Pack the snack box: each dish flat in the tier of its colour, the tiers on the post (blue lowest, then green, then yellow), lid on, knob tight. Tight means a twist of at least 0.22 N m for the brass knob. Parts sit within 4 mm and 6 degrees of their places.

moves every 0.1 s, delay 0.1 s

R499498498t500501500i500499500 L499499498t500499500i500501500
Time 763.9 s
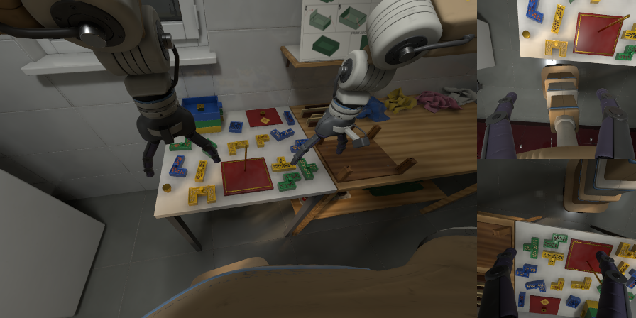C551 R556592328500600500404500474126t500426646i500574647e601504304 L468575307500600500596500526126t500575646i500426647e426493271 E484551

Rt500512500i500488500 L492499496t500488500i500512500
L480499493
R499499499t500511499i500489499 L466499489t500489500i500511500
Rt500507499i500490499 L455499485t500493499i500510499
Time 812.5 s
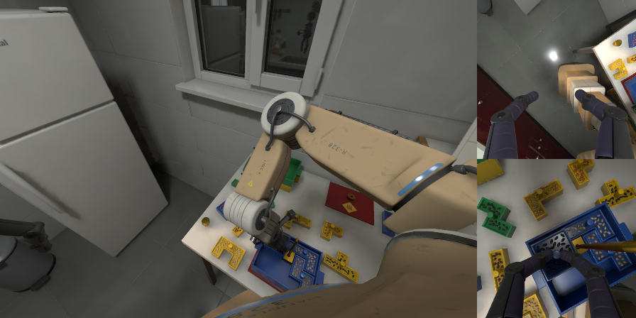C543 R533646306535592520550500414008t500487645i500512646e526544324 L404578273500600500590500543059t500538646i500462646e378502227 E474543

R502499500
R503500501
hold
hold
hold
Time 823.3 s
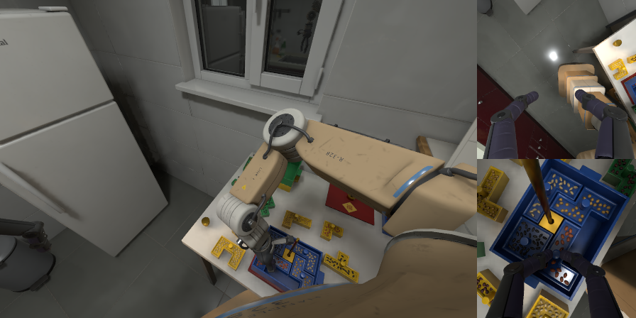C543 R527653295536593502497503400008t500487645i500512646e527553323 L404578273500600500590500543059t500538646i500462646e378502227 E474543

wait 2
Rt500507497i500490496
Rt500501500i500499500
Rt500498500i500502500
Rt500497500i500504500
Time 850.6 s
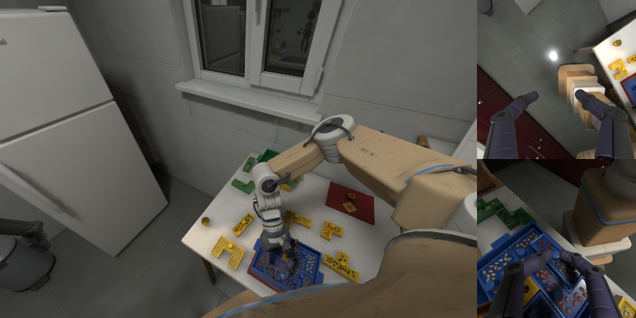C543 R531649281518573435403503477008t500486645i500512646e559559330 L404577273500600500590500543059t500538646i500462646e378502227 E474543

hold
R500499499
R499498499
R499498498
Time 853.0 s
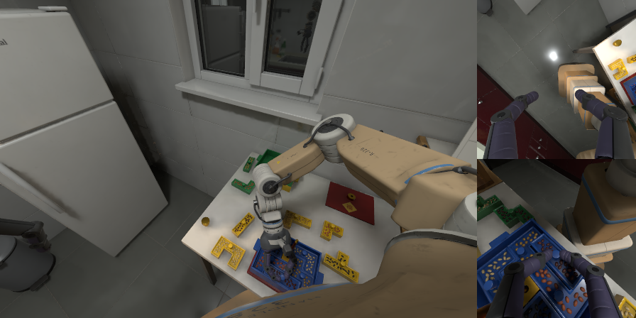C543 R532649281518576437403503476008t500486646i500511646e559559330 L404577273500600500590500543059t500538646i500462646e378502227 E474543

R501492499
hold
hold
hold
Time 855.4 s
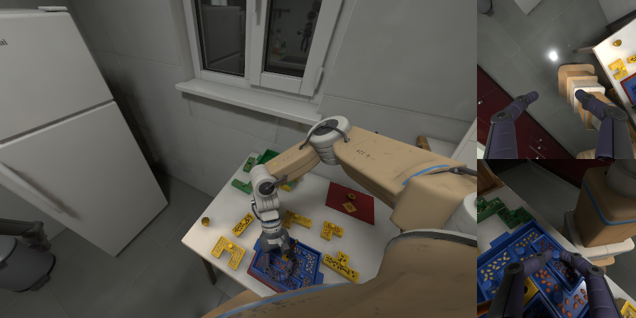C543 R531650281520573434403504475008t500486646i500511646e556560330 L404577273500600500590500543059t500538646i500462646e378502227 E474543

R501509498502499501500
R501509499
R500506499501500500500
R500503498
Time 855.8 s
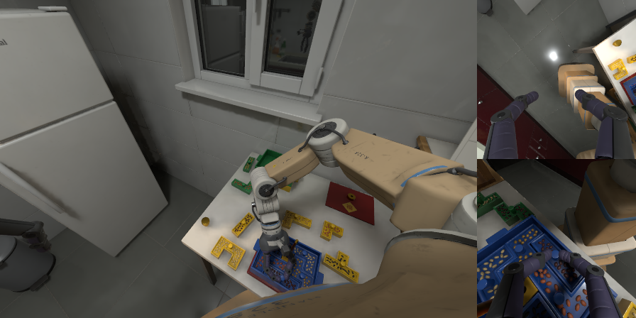C543 R532653282520574435403504474008t500485646i500510645e556562329 L404577273500600500590500543059t500538646i500462646e378502227 E474543

Ri500483493
hold
hold
R500498498
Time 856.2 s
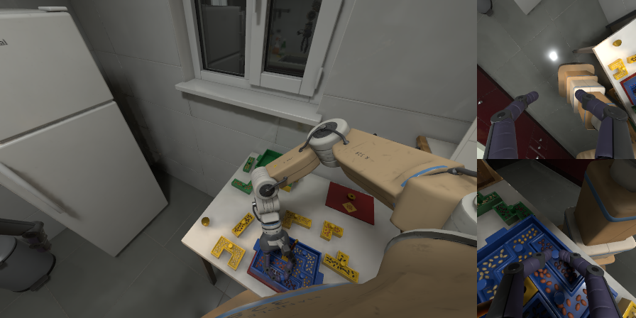C543 R532653282519574435403503475008t500485646i500510646e556562329 L404577273500600500590500543059t500538646i500462646e378502227 E474543

R500493498
R499489497t500517492
R500487498501500498500
R501487499
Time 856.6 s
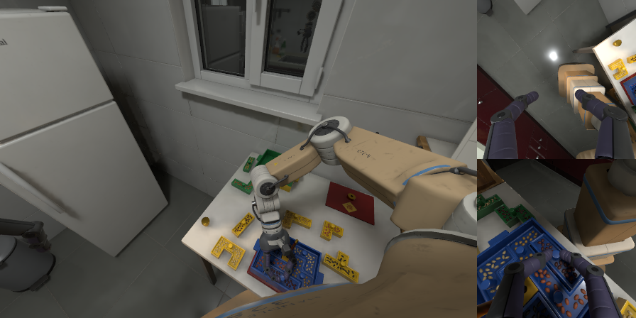C543 R532650281520574436403504475008t500486646i500512647e557561330 L404577273500600500590500543059t500538646i500462646e378502227 E474543

R500488499t500515493i500481491
hold
R501497499
hold
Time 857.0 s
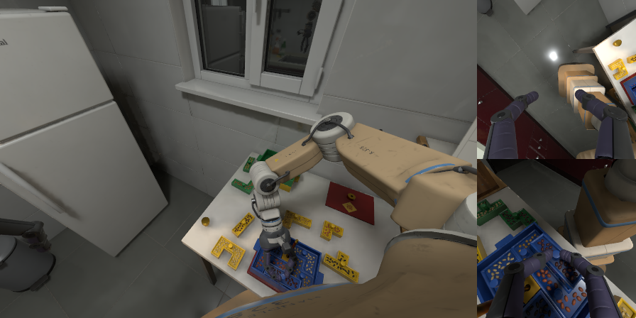C543 R532647281521574436403505475008t500487645i500512647e558558330 L404577273500600500590500543059t500538646i500462646e378502227 E474543

hold
R500500499498501500500
R500502499497501500500
R500503499497501500500
R501502498
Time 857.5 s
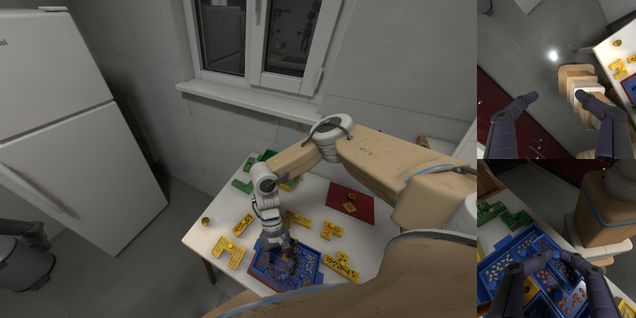C543 R531648281520572434403505475008t500487645i500512647e557559330 L404577273500600500590500543059t500538646i500462646e378502227 E474543

R501502499
R501502499
hold
R501500499
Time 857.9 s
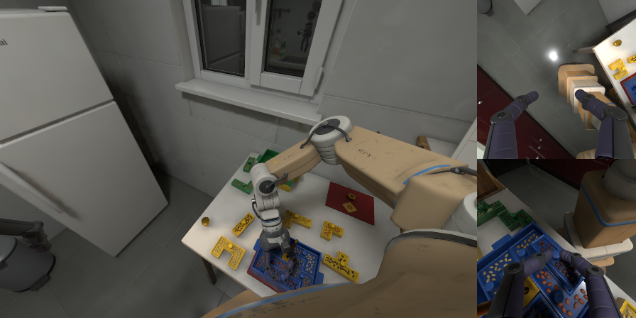C543 R532649281520572433403504476008t500487645i500512647e557560330 L404577273500600500590500543059t500538646i500462646e378502227 E474543

hold
R499499499
hold
R499499497
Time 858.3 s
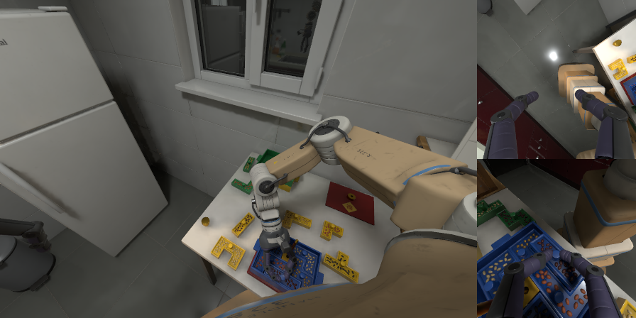C543 R531649281520572433403505476008t500486645i500512647e557560330 L404577273500600500590500543059t500538646i500462646e378502227 E474543

R500499497
R501499497
R501501498
R500502498
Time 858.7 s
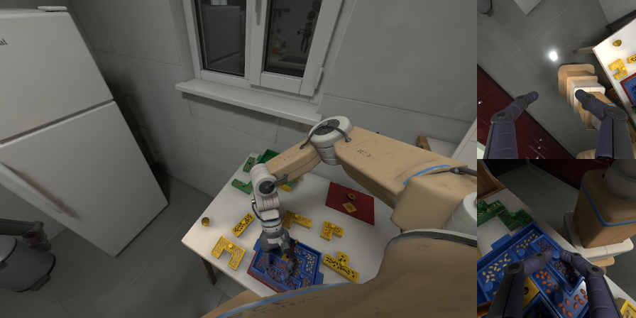C543 R532649281520572433403505476008t500486645i500512647e557561330 L404577273500600500590500543059t500538646i500462646e378502227 E474543

R500502499
hold
hold
hold
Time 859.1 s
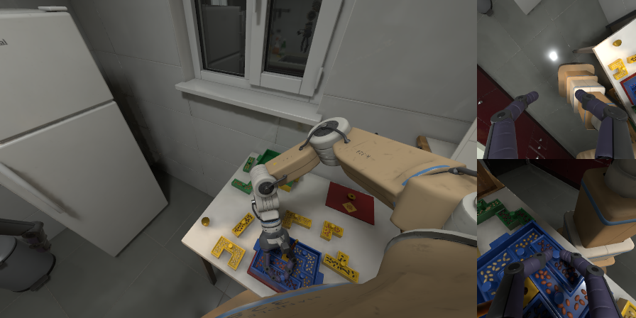C543 R532650281520572433403504476008t500486645i500512646e557561330 L404577273500600500590500543059t500538646i500462646e378502227 E474543

R500504498501500500500
R500509497503500500500
R500509498
R500507498
R500504498
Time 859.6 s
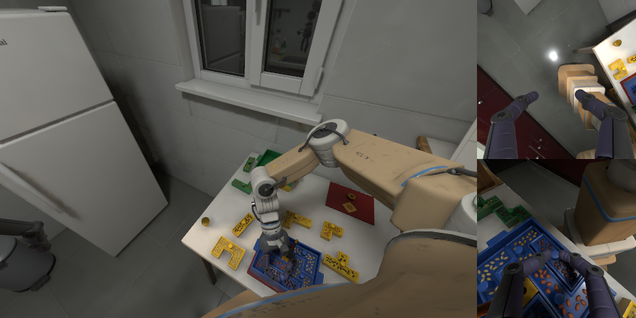C543 R531653281520573435403505476008t500485646i500510645e556562329 L404577273500600500590500543059t500538646i500462646e378502227 E474543

hold
hold
hold
hold
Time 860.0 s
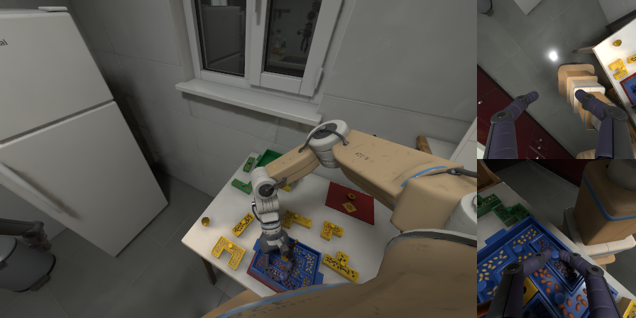C543 R531653282519573435403504476008t500485646i500510646e556562329 L404577273500600500590500543059t500538646i500462646e378502227 E474543

hold
hold
hold
hold
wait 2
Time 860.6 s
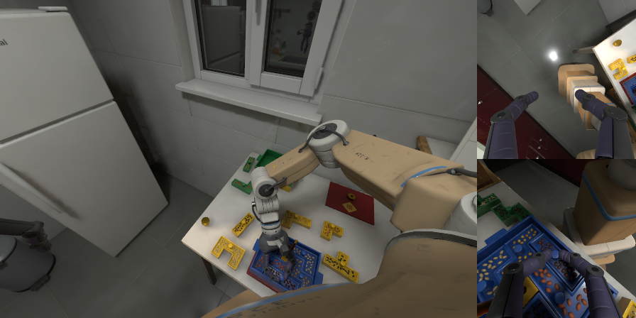C543 R531653282519573435403504476008t500485646i500510646e556562329 L404577273500600500590500543059t500538646i500462646e378502227 E474543

hold
hold
hold
hold
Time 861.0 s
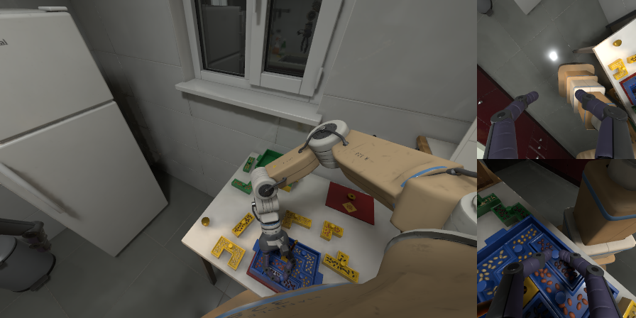C543 R531653282519573435403504476008t500485646i500510646e556563329 L404577273500600500590500543059t500538646i500462646e378502227 E474543

hold
hold
hold
R501496498
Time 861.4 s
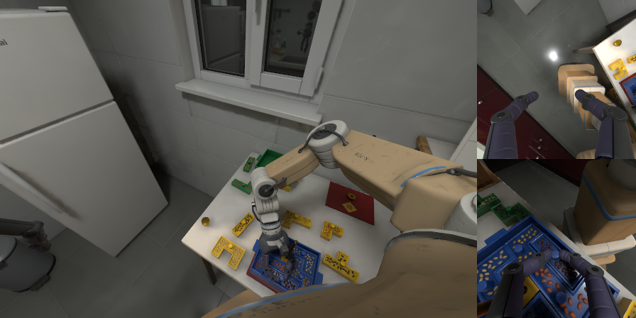C543 R531654282519573435403504476008t500485646i500510646e556563329 L404577273500600500590500543059t500538646i500462646e378502227 E474543

R501491498e497494502
R501489498e497491503
R501488499
R501487500500500499500
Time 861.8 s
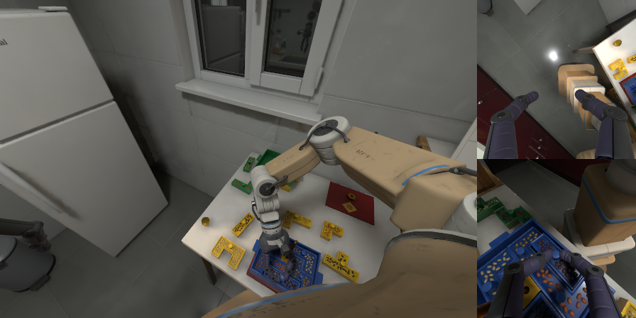C543 R531650281520573435403505476008t500486646i500511646e556560330 L404577273500600500590500543059t500538646i500462646e378502227 E474543

R500488500
R500492499
hold
hold
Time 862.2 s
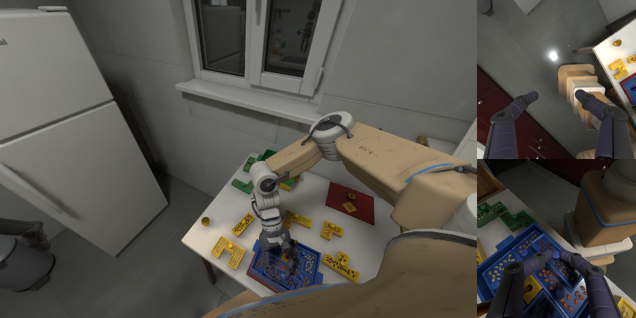C543 R531647281520573435403506476008t500486646i500511646e557558331 L404577273500600500590500543059t500538646i500462646e378502227 E474543

R501499499
R501500499
R500503499499499500500
R500506500498498500500
R500508500498499500500
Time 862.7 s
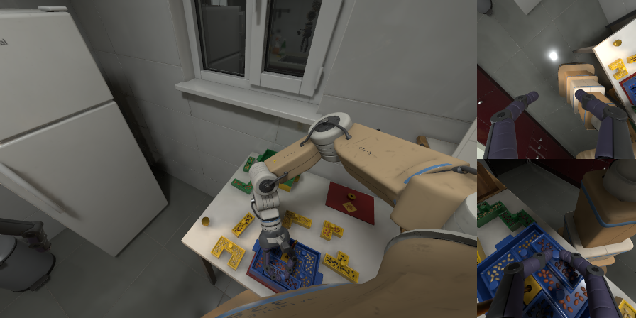C543 R531648281521572434403506475008t500486646i500511646e556558330 L404577273500600500590500543059t500538646i500462646e378502227 E474543

R500509500
R501508500500500500500
R502509501
R502511502
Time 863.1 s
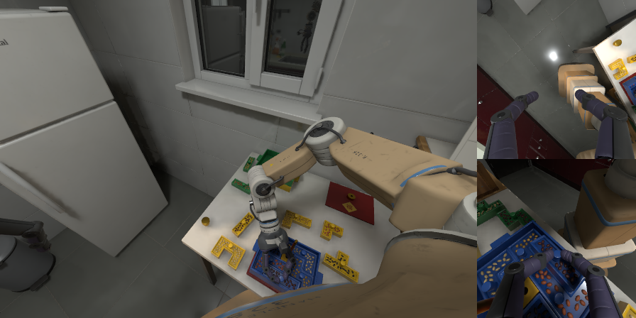C543 R531651281522570433403506474008t500489644i500514647e554561330 L404577273500600500590500543059t500538646i500462646e379502228 E474543

R502512502t500512495i500477489
R502512502
R502512501
hold
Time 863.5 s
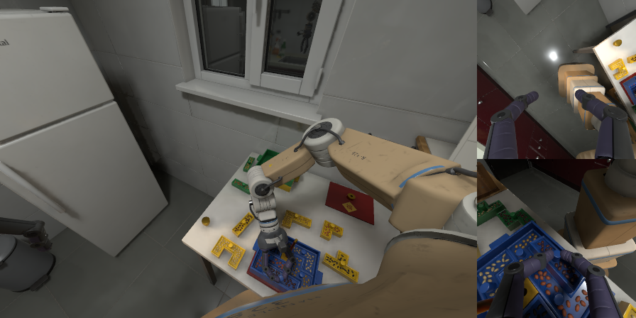C543 R531651282522570432403506475008t500488644i500513646e554561330 L404578274500600500590500543059t500538646i500462646e379502228 E474543

hold
R502508502
R502503502503499502500
R502498502
R502494502502499502500
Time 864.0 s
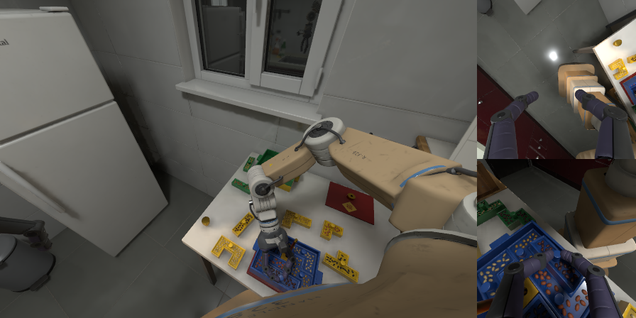C543 R531650282522571433404506474008t500488644i500513647e554561330 L404577274500600500590500543059t500538646i500462646e379502228 E474543

R502491500502499502500
R501489498
hold
R501497499
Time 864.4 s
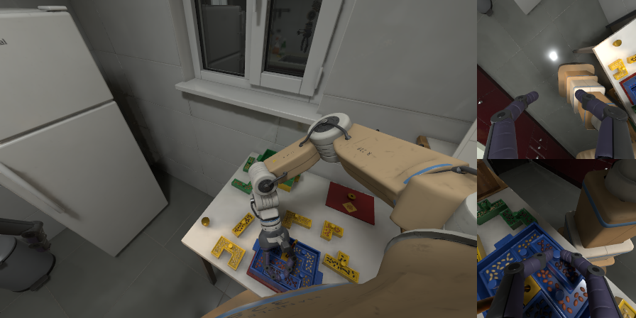C543 R531647282521573435404505474008t500487645i500513647e556559330 L404577273500600500590500543059t500538646i500462646e378502227 E474543

hold
hold
R501500499496502502500
R500501499494503503500
R501503499495502502500
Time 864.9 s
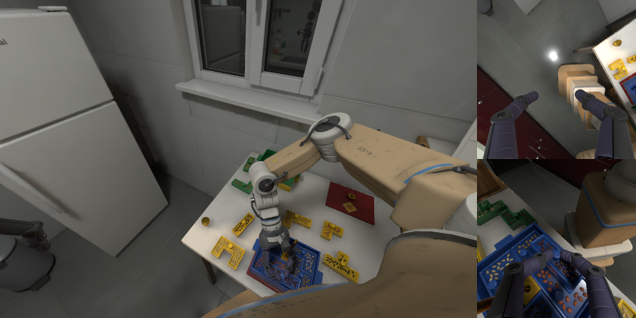C543 R531647282520571433403503475008t500487645i500513647e557559330 L404577273500600500590500543059t500538646i500462646e378502227 E474543

R501506499
R501507499
R501507499
hold
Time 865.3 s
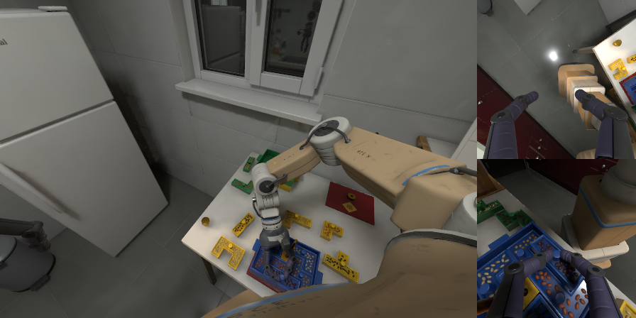C543 R531650282518569429403501476008t500487645i500512647e557562329 L404577273500600500590500543059t500538646i500462646e378502227 E474543

hold
hold
R501502500t500510496i500486494
R501504500500500501500t500506498i500491497
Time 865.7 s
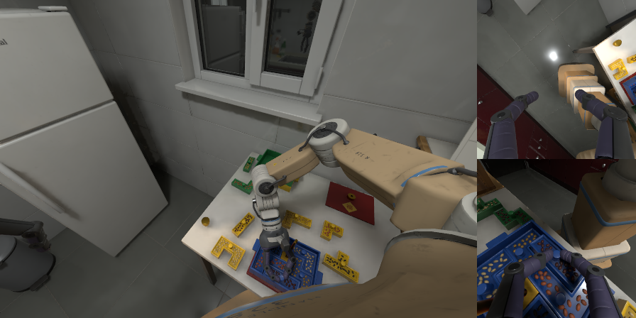C543 R531651282518569430403501476008t500487645i500512647e557562329 L404577273500600500590500543059t500538646i500462646e378502227 E474543

R501505500t500507497i500490496
R501505499t500509496i500488495
R502504499t500511495i500487494
Rt500514494i500485494
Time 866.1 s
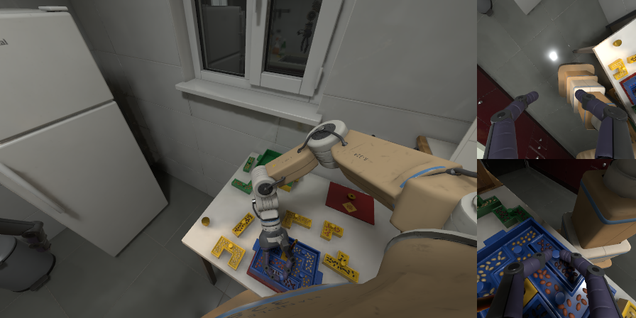C543 R531653282518569430403500476009t500486646i500512646e556563329 L404577273500600500590500543059t500538646i500462646e379502227 E474543

Rt500511495i500488495
Rt500513495i500485494
Rt500510496i500488495
Rt500503499i500496499
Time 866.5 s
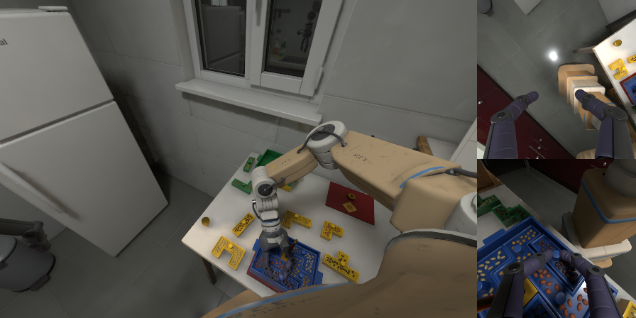C543 R531653282518569430403500476009t500487646i500512646e556563329 L404577273500600500590500543059t500538646i500462646e379502227 E474543

Rt500499500i500501500
Rt500497500i500503500
hold
R502500499i500504500
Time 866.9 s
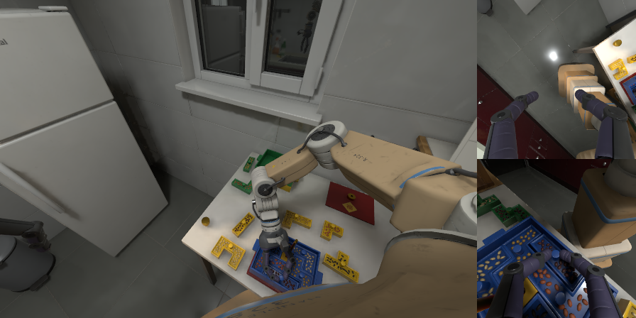C543 R531653282518569430403500476011t500484646i500512646e556563329 L404577273500600500590500543059t500538646i500462646e379502227 E474543

hold
Ri500505501
Rt500499499i500506502
Ri500507502
R502499501i500508502
R502497501500501500500i500509502
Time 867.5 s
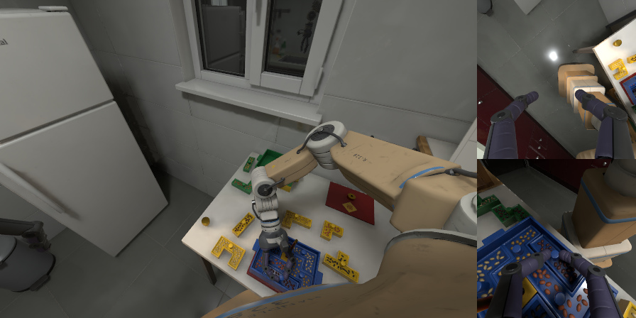C543 R531653282518569430403500476011t500483645i500511645e556563329 L404577273500600500590500543059t500538646i500462646e379502227 E474543

R502495501501501500500i500510503
R502490501502501499500i500510503
R501485500504501497500i500510503
R500482499507501497500
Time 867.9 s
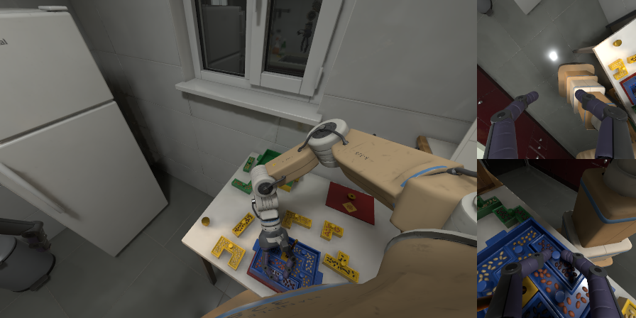C543 R531650282519571432403504476019t500483645i500519647e557561330 L404577273500600500590500543059t500538646i500462646e379502227 E474543

R499481499508500497500i500502500
R499488499i500497499
R500495499501500499500t500500501i500496499
hold
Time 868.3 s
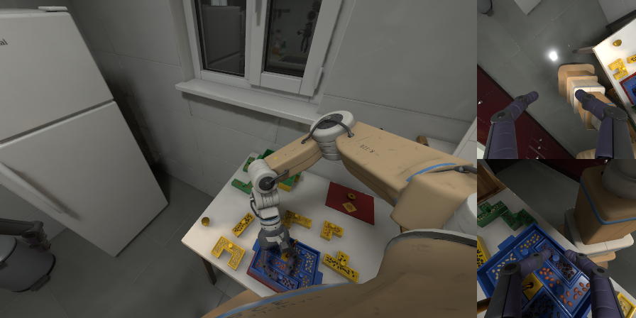C543 R531646282521575438403508477021t500482645i500520647e557557331 L404577273500600500590500543059t500538646i500462646e378502227 E474543

hold
R494499504501500497500
R488498511502499494500e470494498
R487496525504499494500
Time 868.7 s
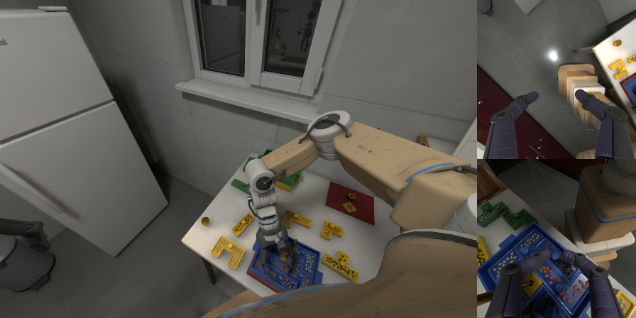C543 R529645284524575438403512477019t500482646i500518647e555557331 L404577273500600500590500543059t500538646i500462646e378502227 E474543

R491494538505499496500t500494500i500505500
R500494546506499499500t500486500i500514500
R506493550507498502500
R510493552508499503500
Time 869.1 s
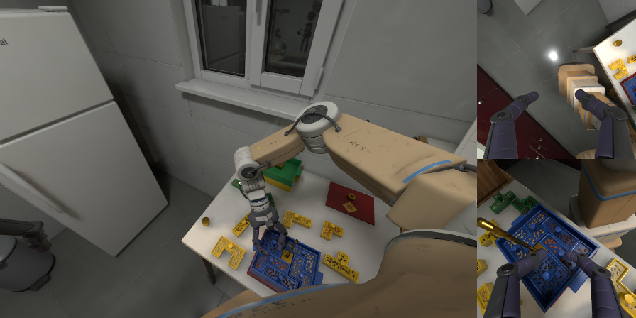C543 R527644301528578444404518477035t500474646i500525647e546552330 L404578273500600500590500543059t500538646i500462646e379502227 E474543

R511493551509500502500t500497500
R512494551512502501500
R512494551515503499500
R512495550517505498500
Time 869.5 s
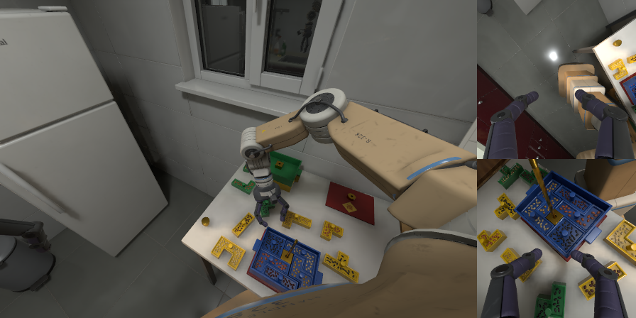C543 R531642324525586456404518481046t500468646i500532647e548545331 L404577273500600500590500543059t500538646i500462646e378502227 E474543

R512495550519506498500
R514496551521508497500e503490501
R514496550522509497500
R513496550523511498500
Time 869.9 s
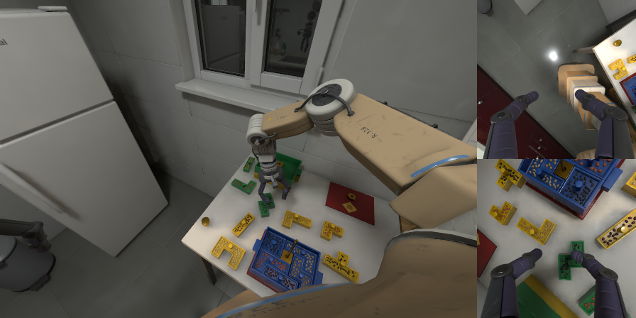C543 R537640350526595482403526500047t500468646i500532647e551540332 L404577273500600500590500543059t500538646i500462646e378502227 E474543

R513497548523512499500e509503502
R514497549524512499500e509507501
R514498549525512500500e509508501
R514499549526512502500e513512501
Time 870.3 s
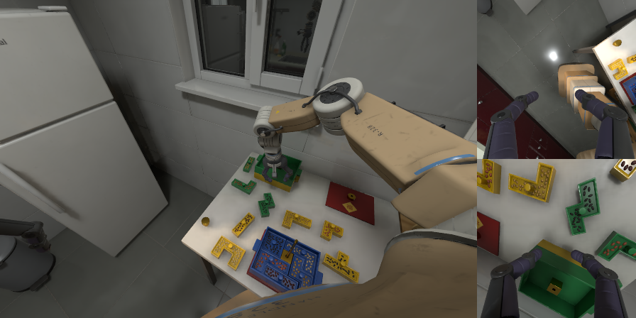C543 R542639369526596507406524522047t500468646i500532647e554541332 L404577273500600500590500543059t500538646i500462646e378502227 E474543

R513499548525512503500e511515500
R514499546524512503500e508515499
R512500541522510503500e503515499
R508501530517507503500e500512499
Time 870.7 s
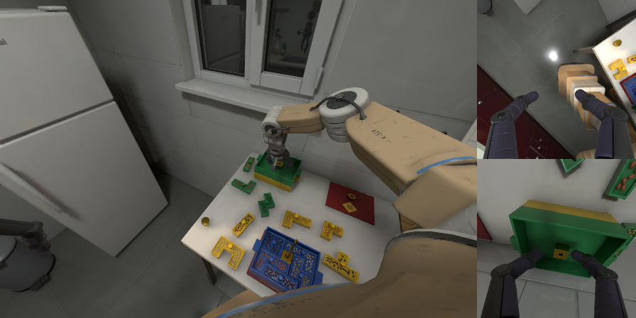C543 R548639391527590534411510545047t500468646i500532647e559545332 L404577273500600500590500543059t500538646i500462646e378502227 E474543

R505503520512505503500
R502502509
hold
R500498498501500500500
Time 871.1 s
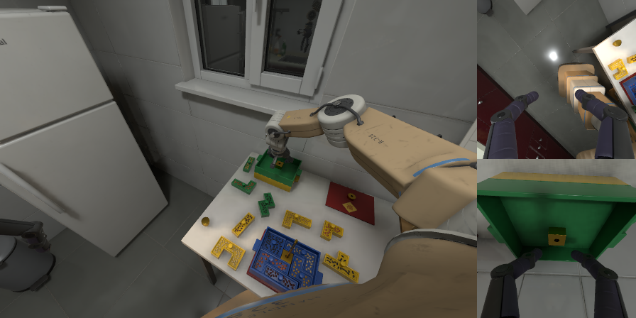C543 R550640399527585545414500551047t500468646i500532647e559549332 L404577273500600500590500543059t500538646i500462646e378502227 E474543

R500498498
hold
R500500498
R501508498
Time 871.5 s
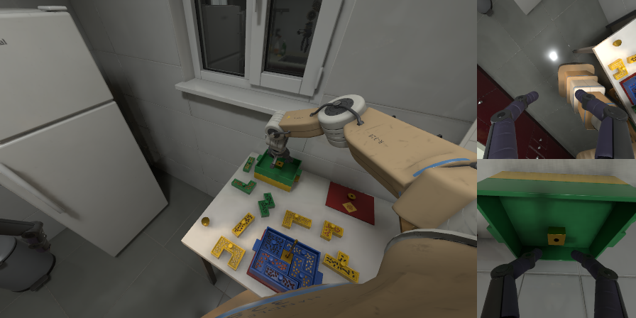C543 R550640399527585545414500551047t500468646i500532647e559549332 L404577273500600500590500543059t500538646i500462646e378502227 E474543

R501516498501500500500
R501519498
R501517498
R501514498
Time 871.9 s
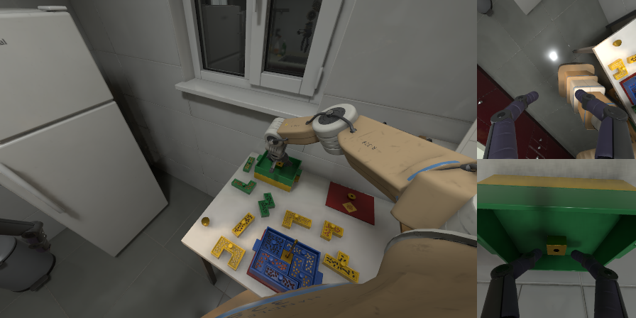C543 R550648399527585546414500551047t500468646i500532647e557555331 L404577273500600500590500543059t500538646i500462646e378502227 E474543

R500513498
R500507498
hold
hold
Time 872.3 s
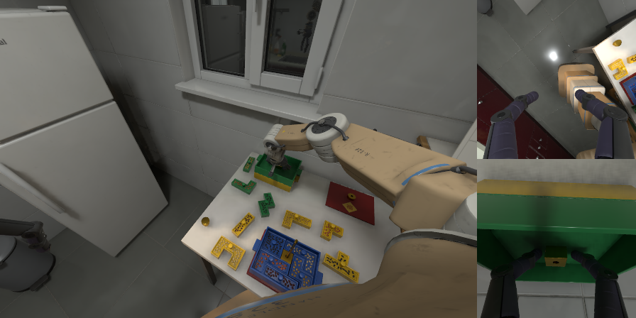C543 R550652399527585546414500551047t500468646i500532647e555559330 L404577273500600500590500543059t500538646i500462646e378502227 E474543

Rt500505500i500494500
hold
R501498498t500505500
Rt500505500i500494500
Rt500505500i500494500
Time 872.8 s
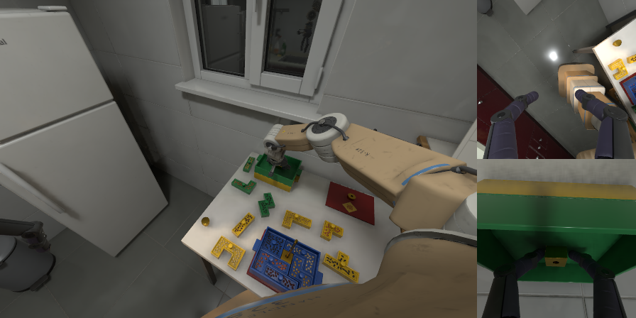C543 R550652399527585546414500551037t500473646i500527647e555559330 L404577273500600500590500543059t500538646i500462646e378502227 E474543

Rt500505500i500494500
Rt500506498i500491497
Rt500518493i500473489
Rt500529486i500458477
Rt500532483i500455472
Rt500532483i500454472
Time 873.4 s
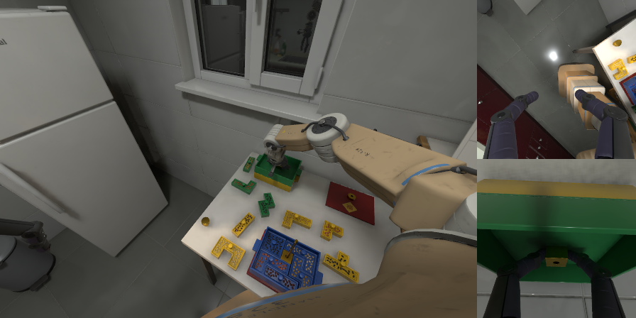C543 R550652399527585546414500551027t500478645i500522646e555559330 L404577273500600500590500543059t500538646i500462646e378502227 E474543

Rt500532484
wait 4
R500496497
hold
hold
hold
R499489496
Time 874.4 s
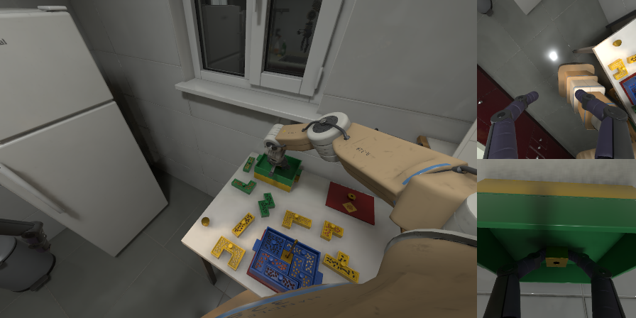C543 R550652399527585546414500551027t500478645i500522646e556558330 L404577273500600500590500543059t500538646i500462646e378502226 E474543

R497479493
R489471484501500501500
R481468472502499501500
R473470463502499501500
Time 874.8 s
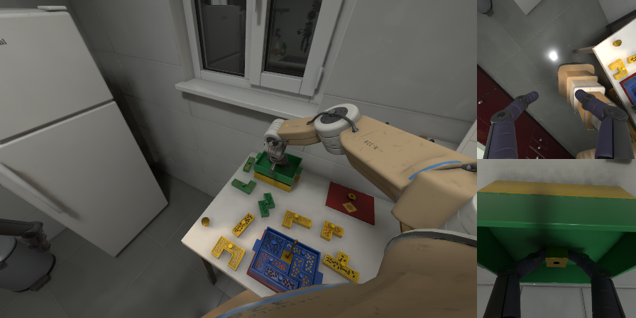C543 R548645396526585546414499551027t500478645i500522646e560552331 L404577273500600500590500543059t500538646i500462646e378502226 E474543

R469475458502499501500
R467478455501497501500
R467479455500494500500e482488500
R467480456499492499500e474481500
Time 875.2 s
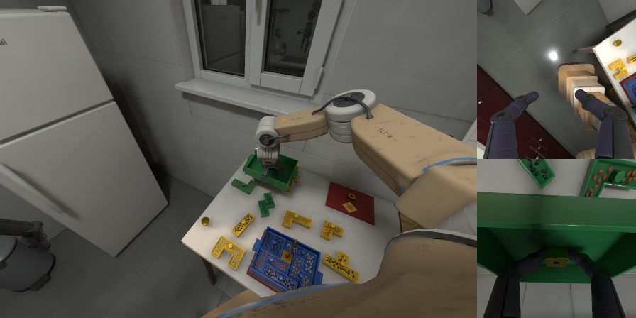C543 R534633377522583550412496547027t500478645i500522646e560544333 L404577273500600500590500543059t500538646i500462646e378502227 E474543

R467480455498490499500e466472498
R467479454497488498500e460467494
R469480454497487497500e458465489
R468479454497487497500e456464484
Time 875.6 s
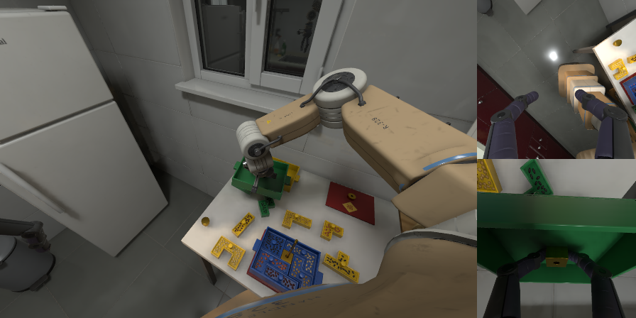C543 R521626361517584552406498534027t500478645i500522646e549534332 L404577273500600499590500543059t500538646i500462646e378502227 E474543

R469480454497487497500e457469480
R470481456498488498500e459470476
R474483461499490499500e466477477
R480486468500495501500e472482478
